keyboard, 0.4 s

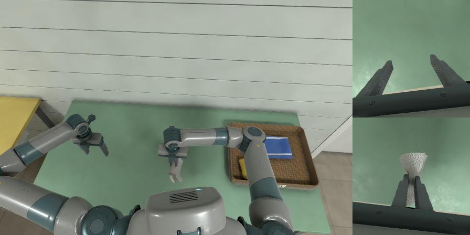R -31 1044 462, 0 100 1, 100 0 -10, 14. L -426 1016 514, 0 100 0, 99 0 -11, 92. Base. Camera 1228, -1 81 58, 100 2 0

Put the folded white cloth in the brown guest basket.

R> d104 r10 w11 x7
